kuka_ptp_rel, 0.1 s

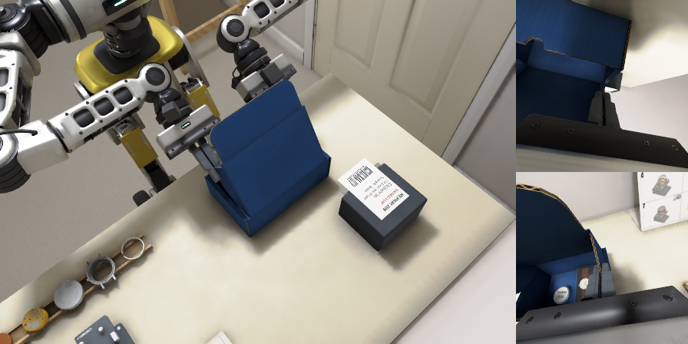R joints 90 33 -98 127 -154 91 98, 489 -82 979, 86 0 -50, -1 -100 -1, 2. L joints 89 39 -97 129 -155 88 96, 490 110 979, 86 1 -50, -2 100 -1, 2. Torso joints 366. Camera 887 -253 1682, -43 28 -86, 63 77 -6

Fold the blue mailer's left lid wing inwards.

R: PTP_REL {A1 -0.04, A2 0.06, A3 -0.05, A4 0.07, A5 -0.13, A6 -0.04, A7 0.02}
R: GRIP(13.2)
L: GRIP(0.2)
